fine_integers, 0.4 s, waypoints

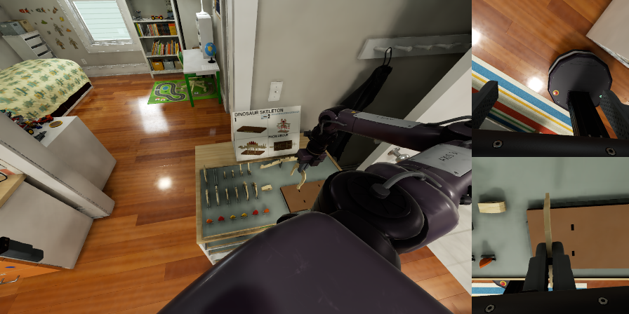R 259 -572 1001, 5 9 -99, -49 -87 -10, 4. L 420 275 1220, 0 0 -100, 0 -100 0, 110. Base. Head -40 48. Camera 114 -52 1586, 51 -43 -75, -64 -77 0
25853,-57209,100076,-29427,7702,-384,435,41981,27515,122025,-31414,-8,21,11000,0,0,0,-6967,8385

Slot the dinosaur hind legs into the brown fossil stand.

15084,-66445,98166,-29178,7728,-495,0,41991,27537,122013,-31413,-10,10,11000,-5,-5,2,-6957,8385
